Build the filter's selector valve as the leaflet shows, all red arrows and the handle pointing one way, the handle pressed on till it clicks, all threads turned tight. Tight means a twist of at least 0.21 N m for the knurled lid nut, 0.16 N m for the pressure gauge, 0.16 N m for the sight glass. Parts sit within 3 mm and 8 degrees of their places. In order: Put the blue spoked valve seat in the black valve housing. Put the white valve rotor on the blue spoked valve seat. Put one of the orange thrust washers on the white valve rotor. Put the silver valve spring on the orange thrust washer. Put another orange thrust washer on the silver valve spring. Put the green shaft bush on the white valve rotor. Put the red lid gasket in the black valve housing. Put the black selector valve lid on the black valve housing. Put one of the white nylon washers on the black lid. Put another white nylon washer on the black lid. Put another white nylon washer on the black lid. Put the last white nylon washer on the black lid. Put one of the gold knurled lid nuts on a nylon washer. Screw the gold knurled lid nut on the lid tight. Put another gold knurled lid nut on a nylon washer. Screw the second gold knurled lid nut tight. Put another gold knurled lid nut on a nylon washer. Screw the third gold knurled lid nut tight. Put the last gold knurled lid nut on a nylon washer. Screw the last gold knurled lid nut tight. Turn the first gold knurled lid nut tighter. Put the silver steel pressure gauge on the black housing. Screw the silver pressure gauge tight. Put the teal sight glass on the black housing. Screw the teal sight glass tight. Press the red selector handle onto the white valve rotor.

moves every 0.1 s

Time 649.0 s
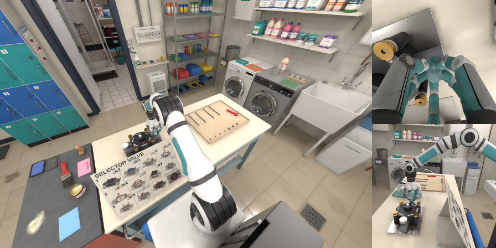C545 R436691421501600501573500432021t500482645i517494645m511515645r489515645l483494645e481577345 E467544

hold
R501499500501502500500
hold
R501499500500500500500
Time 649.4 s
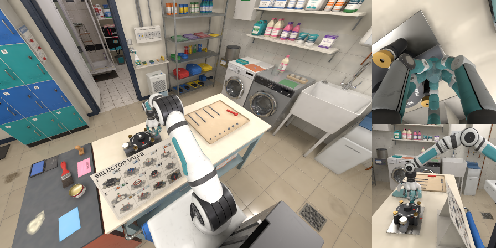C545 R436691421501600501565500424021t500482645i517494645m511515645r489515645l483494645e481577345 E467544

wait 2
Rt500510495i483507489m489486490r511485490l518505490
Rt500503498i494503497m496495497r504495497l506502497
R501499500500499500500t500499500i501500500m500501500r499500500l499500500
hold
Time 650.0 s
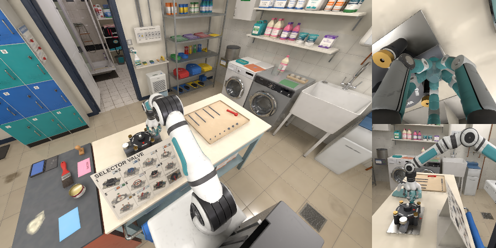C545 R436691421501600501566500425023t500481645i518494646m512516645r488516646l481494646e481577346 E467544

R501499499500498500500t500499500m501500500r500500499
R501499499500497501500i501500500m501500500r500500499l500500499
R501499499500496501500t500497500i502499500m502502500r499502500l498499500
R501499500500491500500t500495500i506497500m503504500r497505500l494498500
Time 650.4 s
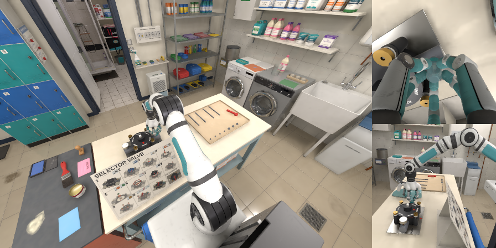C545 R436691421500600501569500428026t500479645i520494646m513517646r487517646l480494646e481577345 E467544

R501499499500474500500t500494500i506497500m504505500r496505500l493498500
R501499499500457500500t500496501m502504501r497504501l495498501
R502499499500449500500t500497501m501502501
R502499499500447500500
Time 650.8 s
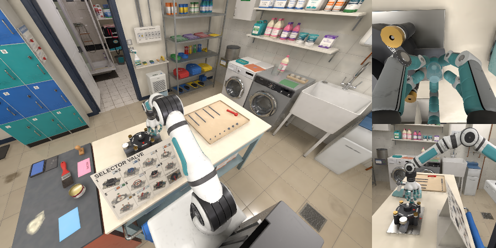C545 R436691421500600501597500474038t500473646i525491646m516522646r484522646l474492646e481577345 E467544

R501499499500447500500
R501499499500447500500
R501499499500447501500
R501499500500447501500
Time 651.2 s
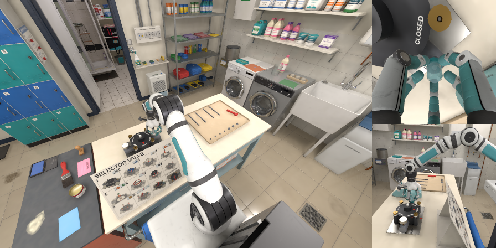C545 R436691421499600501586500550039t500473646i526491646m516522647r484522647l474491647e482576345 E467544

R502499500500447500500
R502499499500447500500
R501499499500447500500
R501499499500447500500
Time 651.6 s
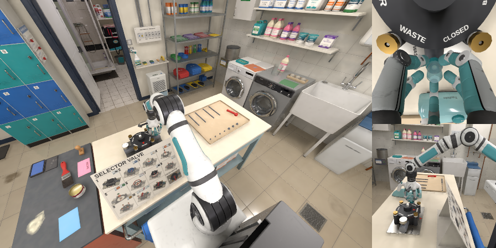C545 R436691421499600500525500597039t500473646i526491646m516522647r484522647l474491647e482576345 E467544

R501499500500447500500
R502499500500447500500
R502499500500447500500
R501499499500447500500
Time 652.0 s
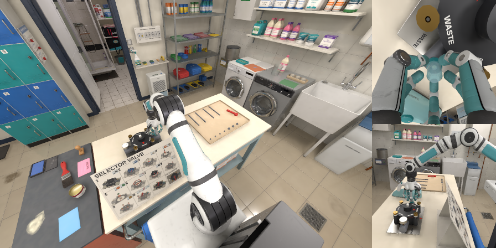C545 R436691421499600499449500586039t500473646i526491646m516522647r484522647l474491647e482577346 E467544

R501499499500447500500
R501499499500451500500
R501499500500469500500
R501499500500488500500
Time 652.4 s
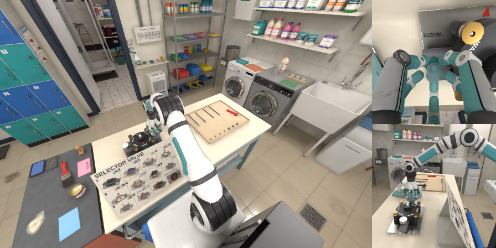C545 R436691421500600499407500537039t500473646i526491646m516522647r484522647l474491647e482577346 E467544

hold
hold
Rt500501501i500501501m499498500r501499500l502501500
R501499499500501500500t500504501i497502501m497496500r503496500l505502500
Rt500505500i496502500m497496500
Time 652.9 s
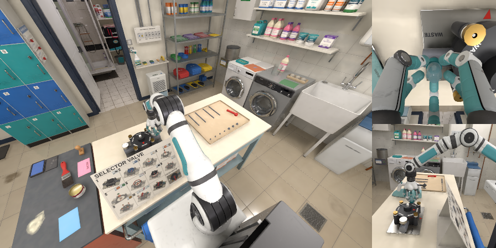C545 R436691421500600499407500536036t500474647i526492647m515521647r484522647l475492647e482577346 E467544

R501499500500501500500t500506500i495502500m497496500r503496500l505502500
R502499500500502500500t500505500i494502500m497496500r503496500l505502500
R502499499500503500500t500502500i497501500m499499500r502498500l502500500
R501499499500504500500t500506497i492502496m495493496r505493496l509503496
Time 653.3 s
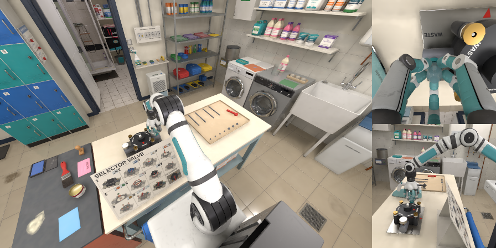C545 R437691421500600499408500538026t500480647i520494647m512517647r487518647l480494647e482577346 E467544

R501499499500508500500t500501499i498500499m498498499r502497499l502500499
R501499499500523500500r501498499
R501498499500537500500t500504498i495502498m496495497r504494497l506502497
R501499499500544500500t500509496i489505494m492489493r507489493l513503493
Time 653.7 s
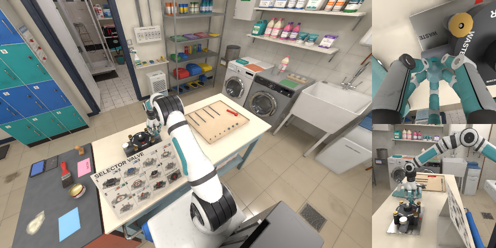C545 R436691421500600499424501565024t500481646i519493646m512516647r488517647l481494647e482577346 E467544

R501499499501546500500t500511495i485506492m489486491r509486491l517504491
R501498499501546500500
R501498499500545501500i487506493m490488492l515503492
R501498500500545501500i488506493m490489492r507487492
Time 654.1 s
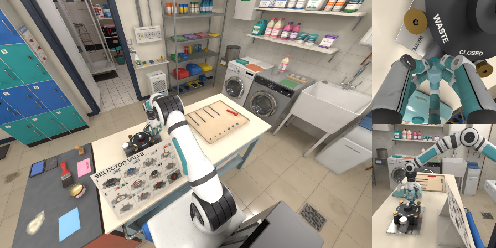C545 R436692421499600500474500596022t500482646i517494646m512515646r489517646l482495646e482576345 E467544

R501498500500543500500t500508496i489507494m489490493r505487493l514501493
R501497499500527500500i490508494m488492493r503487494l513499494
R501497500500510500500t500507496i492510494m487494493r501486494l513496494
Ri493511495m486496494r500486495l513494495
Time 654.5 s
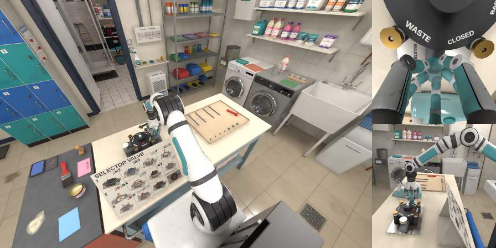C545 R436692421499600500522501598022t500482646i516491646m514513646r492518646l481498646e482576345 E467544

Rt500506497i494511496r499486495
Rt500507497i494512496m486497495r499485495l514493495
Ri494512495m486497494r499485494l514494494
R502498499500508500500r499485494l513498494
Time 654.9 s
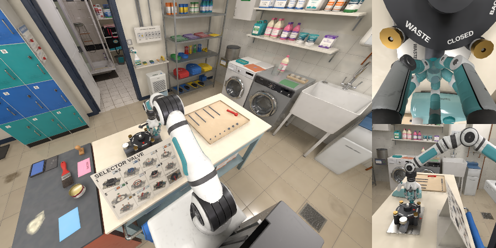C545 R436691421499600500521500598022t500482646i517493646m513514646r491518646l482492647e482576345 E467544

R502498499500521500500t500506497i495509496m488497495r499486495l511500495
R502498499500524500500t500505497i495506496m490498496r499488495l510500495
Ri495505497r499489496l509500496
Rt500504498r501491496l508502496
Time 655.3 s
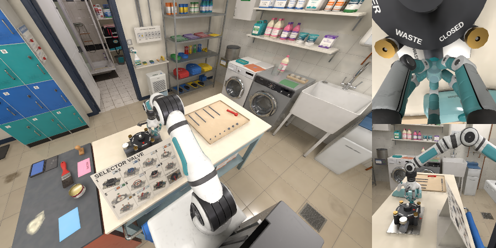C545 R436691421499600500544500590023t500482646i518495646m512516646r488516646l483492646e482576345 E467544

Rt500505497i493505496m491496495r502490495
Rt500506497i492505495m490494495r503489495l510504495
R501499499500509500500i491505495
R501498499500522500500t500507497i490505495m489493495r504488494l511505494
R501498500500523500500t500508496i490506494m488493494r504486493
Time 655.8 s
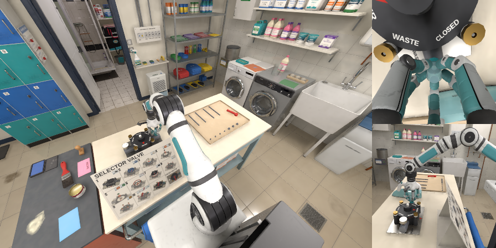C545 R436691421499600500557500582022t500482646i517494646m513515646r489517647l482494646e482576345 E467544

R502499500500513500500l513502493
Rt501506497i492508495m486496494r502487494l512500494
Ri493508495m487497494l512499494
Ri494508496m487497495
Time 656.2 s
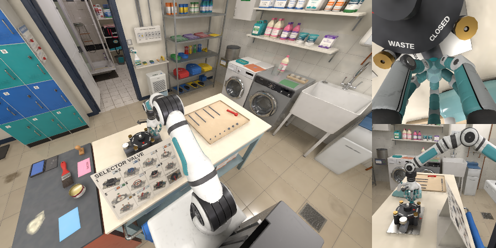C545 R436691421499600500565500576022t500482646i517493646m513514646r489517646l482495646e482576345 E467544

R502498499500508500500t501505498r501488495l511499495
R501498499500521501500t501506497i494509495r502487494l512499494
R501499500501523501500i493509495
R501499500501513500500
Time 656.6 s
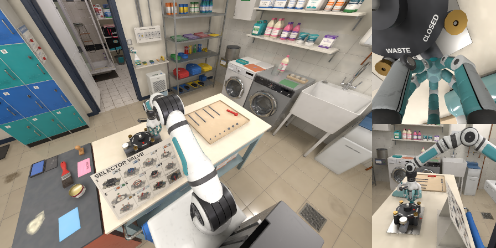C545 R436691421499600500578501563022t500482646i517493646m512516646r488516646l482495646e482576345 E467544

Rm490494495r503490495l511498495
hold
hold
R501499500500514500500
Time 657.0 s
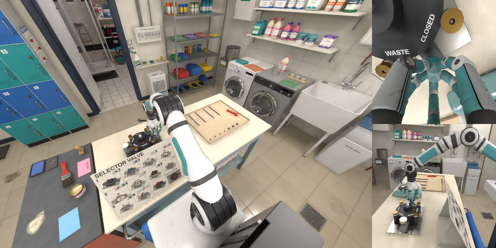C545 R436691421499600501582500558022t500482646i518495646m511517646r488515646l482495646e482576345 E467544

R501499500500526500500
R501499499500520500500
Ri491508495r502488495l512497495
Rt500508496i491509494m490493494l513496494
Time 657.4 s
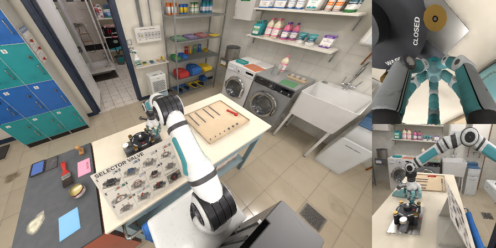C545 R436691421500600501593500536022t500481646i518494646m511516646r488515646l482495646e482576345 E467544

Rr504489495
R501499500500503500500r504490495
R501499500500514500500i490507494l511501495
R501499500500524501500i490506494m491492494l511502495
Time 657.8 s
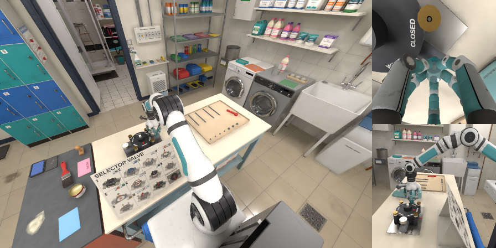C545 R436691421500600501596500529022t500482646i518496646m511516646r489516646l483493646e481576345 E467544

R501499500500519501500
R501499500500508500500
Rm488494494r501487494l513498494
hold
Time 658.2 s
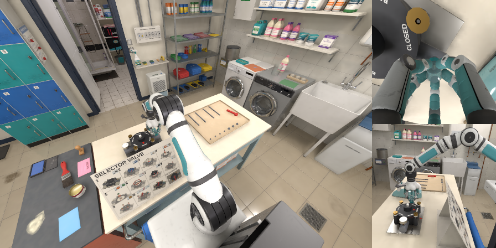C545 R436691421500600501599500513022t500482646i518494646m512515646r490517646l482495646e481576345 E467544

R501499499500503500500
R501499499500515500500
R501499500500525500500
R501499499500519500500t501508496i492510495m487495494r500485494l514497494
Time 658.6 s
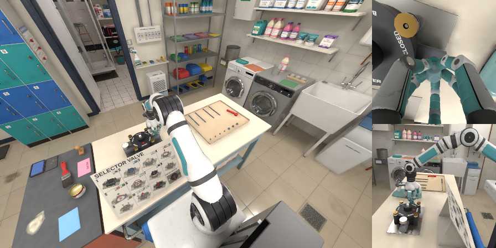C545 R436691421500600501600500491022t500482646i517494646m512515646r490517646l482495646e481577345 E467544

hold
hold
R501499499500515500500
R501499500500526500500
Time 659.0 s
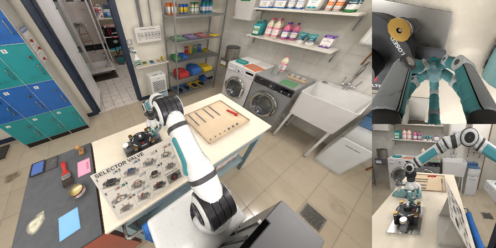C545 R436691421500600501597500476022t500482646i518494646m513515646r488516646l483493646e481577345 E467544

R501499500500520500500
Rt501507497i492508495r503488494l512500494
hold
hold
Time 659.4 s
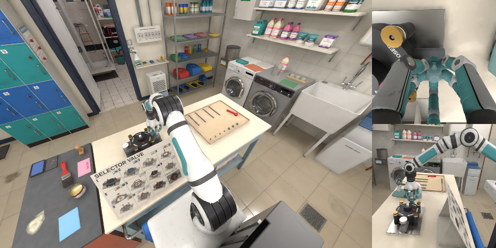C545 R436691421501600501594500465022t500482646i518495646m512515646r488516646l483493646e481577345 E467544

R501499499501515500500t501506497i492506496m488496495r502489495l511500495
R501499499501526500500t501506497i493505496m489496495r502490495l510500495
R501499499500520501500t501505497m490496496r502491496
R502499499t501505497i494507496r503492496l508500496
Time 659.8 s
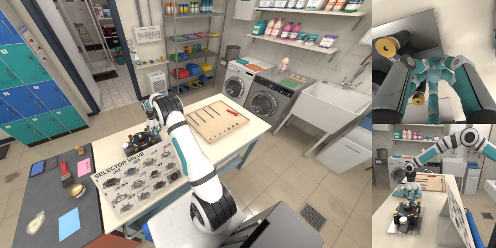C545 R436691421500600501583500444023t500482646i517493646m513515646r487515646l483493646e481576345 E467544

Ri495508496
Ri494509496m488496495r504491496l509500496
Rt501505498i494505497m492495496r504493497l508501497
Rt500502499i498502499m497499499r501497499l503500499
R501499499500500500500t500499500i500499500m500501500r499500500l499500500
Ri501500500m500501500r499501500
Rt500499500m500501500
R501499499500499500500t500499500i501500500m500501500r499501500l499499500
R501499500500497500500t500497500i503500500m501503500r498502500l497499500
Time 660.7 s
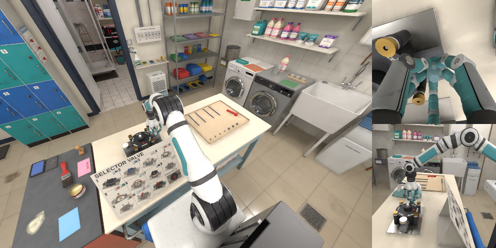C545 R436691421500600501582500443026t500480646i519492647m514516647r486517647l481493647e481576345 E467544

R501499500500495500500t500494500i507499500m503506500r497505500l493498500
R502499500500491500500t500494500i507499500m502506500
R502499499500475500500m501504500r499504500l495499500
R501499499500457500500t500498500i502500500
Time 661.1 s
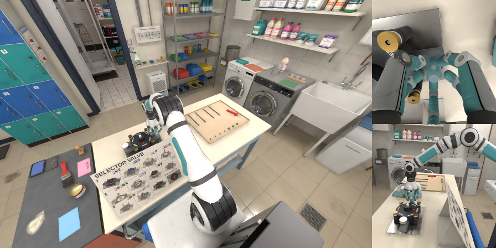C545 R436691421500600501592500461037t500474646i525491646m516522647r484521647l475491647e481576345 E467544

R501499499500449500500
R501499499500447500500
R501499499500447500500
R501499500500447501500
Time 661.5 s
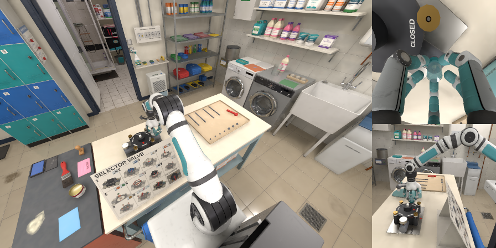C545 R436691421500600501593500536038t500473646i526491647m516522647r484522647l474491647e482576345 E467544

R501499500500448501500
R502499499500448500500
R502499499500447500500
R501499500500447500500
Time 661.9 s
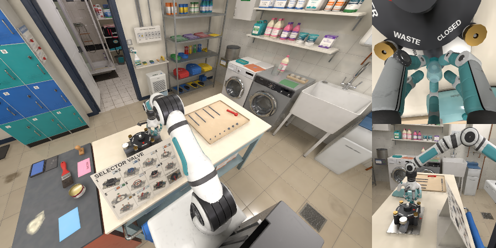C545 R436691421499600500540500592038t500473646i526491647m516522647r484522647l474491647e482576345 E467544

R501499500500447500500
R501499499500447500500
R502499499500447500500
R502499500500447500500
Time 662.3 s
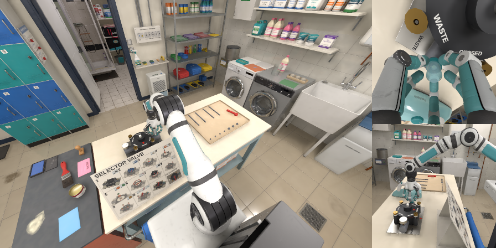C545 R436691421499600499463500593038t500473646i526491647m516522647r484522647l474491647e482576345 E467544

R501499500500456500500
R501499499500476500500
hold
R501499499500499500500
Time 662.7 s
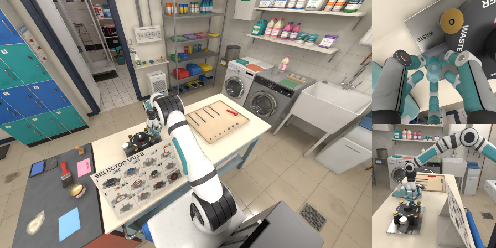C545 R436691421499600499429500571038t500473646i526491647m516522647r484522647l474491647e482577346 E467544

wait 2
Rt500502500i498501500m498497500r502498500l502501500
Rt500504500i496502500m497496500r503496500l504502500
R501499500500501500500t500504500i496502500m497495500r503496500l504502500
Rt500504500i495502500m497495500r503496500l505502500
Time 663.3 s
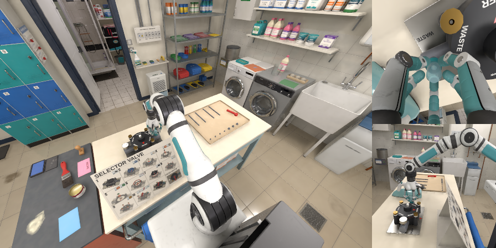C545 R436691421499600499430500571031t500476646i523493647m514519647r486519647l477492647e482577346 E467544

R501499500500502500500t500504500i495502500m497496500r503496500l505502500
R501499499500503500500t500501500i499500499m498498499r501498499l501500499
R502499499500504500500t500506497i490503495m493491494r506491495l510503495
R502499499500509500500t500511494i484505490m489485489r511485490l516505490
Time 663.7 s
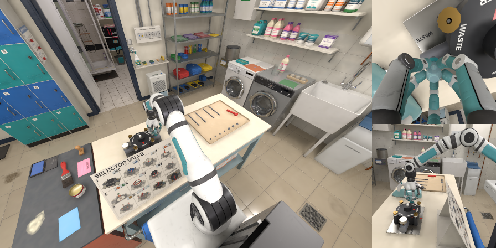C545 R436691421500600499433501574024t500479646i519494646m512516647r488517646l480494646e482577346 E467544

R502499499500526500500t500514492i481506488m487482486r513482487l520506488
R501498499500539500500t500516491i477508485m484479483r515479484l523507485
R501498499500529500500t500516490i477510484m481479482r514477482l525506484
R501498499500512500500t500517490i477513483m478481481r510475482l525502484
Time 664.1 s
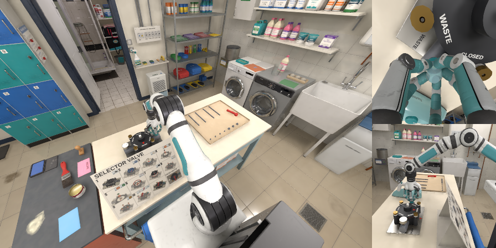C545 R436692421499600499467501594021t500482645i516490644m515511645r494518645l482499644e482577345 E467544

Ri478515484m477483482r508474483l526499485
Ri479516484m476484482l526497485
R501497499501503501500i479517484m475484482r507473483l526496485
R501498499501514501500
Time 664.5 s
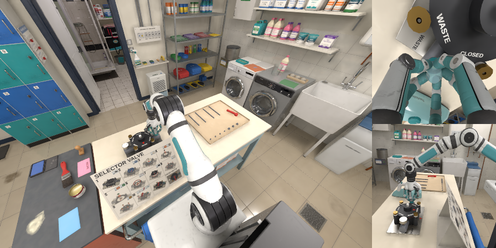C545 R436692421499600499470500595021t500482645i515490644m515511645r494517645l482499644e482577345 E467544

R501498499500524500500i480518484m475485482r506472483l526495484
R501497499500519500500i481520484m474486482r504472483l527492484
R501497499500509500500t501516491i483522485m473489483r502471483l527489485
Ri485524485m472490483r501470483l528486484
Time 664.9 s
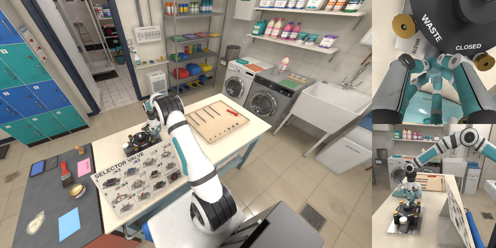C545 R436692421499600500492500600020t500482645i513489644m515509645r496518645l481501644e482576345 E467544

Rt501515491i486525486m472491484r500470484l528485485
Rt501512493i487518489m479491487r502476487l523490488
Rt500504498i496505497m493497497r501492497l508499497
Rt500499500i500499500m501500500r500500499l500503500
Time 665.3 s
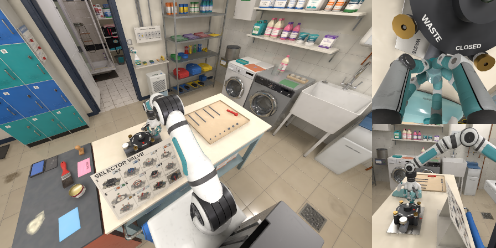C545 R436692421499600500492500600021t500482645i513489644m516509645r496519645l481497645e482576345 E467544

Ri501500500r499500500l499503500
Rt500499500m500501500r499500500
Rt500499500i501501500r499499500l499501499
Rt500497500i503500500m500503500r497501500l498500499
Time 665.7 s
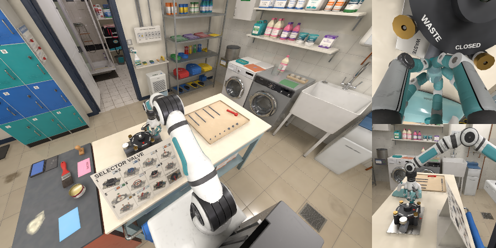C545 R436691421499600500493500600025t500480645i515487644m518511646r495521645l479500645e482576345 E467544

Rt500494501i507501501m501508500r493503500l495497500
Rt500494501i510501501m502510500r492504500l495494501
Ri508503502m499509501r492501501l496494502
Rl498495501
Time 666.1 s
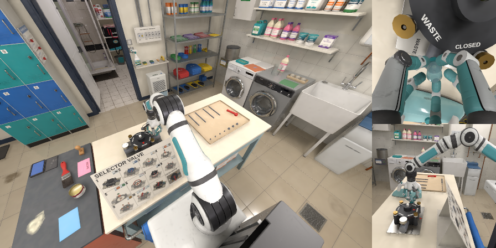C545 R436691421499600500493500600037t500474646i523489645m518519646r488524646l475495646e482576345 E467544

Rt500499501i503502501r497499501
hold
Rt500499500i501501500r499499500l500499500
R501498500
R501492500
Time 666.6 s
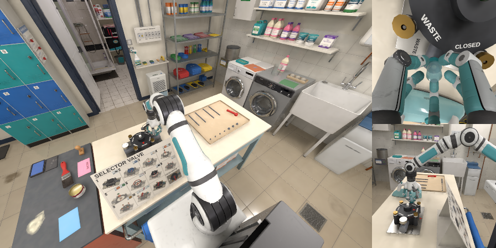C545 R436691421499600500493500600039t500473646i526491646m517522646r484522646l474492646e482576345 E467544

R501484499
R501474499
R501467500
R502464500
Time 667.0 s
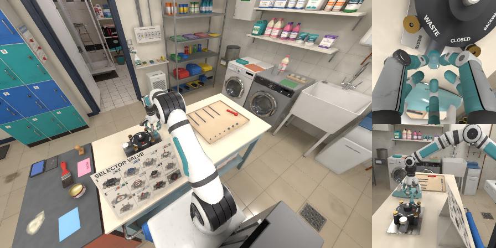C545 R436682421499600500493500600039t500473646i526491646m517522646r484522646l474492646e483572343 E467544

R502465500
R501471499
R501479499
R501489500
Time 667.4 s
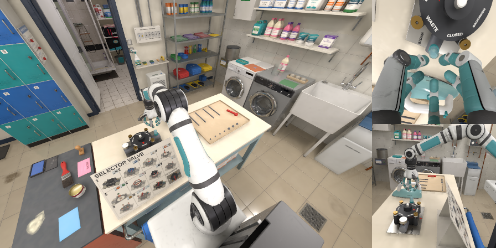C545 R436669421499600500493500600039t500473646i526491646m517522646r484522646l474492646e485567340 E467544

R501496500
hold
hold
hold
B500494500
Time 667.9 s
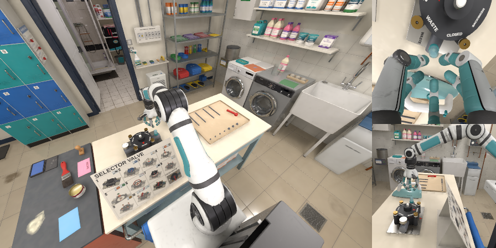C545 R436669421499600500493500600039t500473646i526491646m517522646r484522646l474492646e485567340 E467544

B499483500
B498471500
B496460499
B496450499
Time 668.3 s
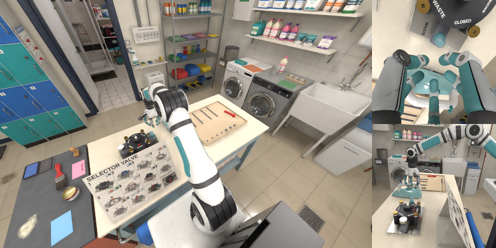C544 R437669422499600500493500600039t500473646i526491646m517522646r484522646l474492646e487567340 E467544

B496443499
B495438499
B495435499
B495434499
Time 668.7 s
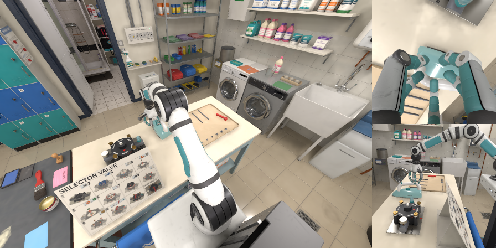C545 R436669421499600500493500600039t500473646i526491646m517522646r484522646l474492646e485567340 E467544

R501499499 B495436499
B495440499
B495446499
B496454499
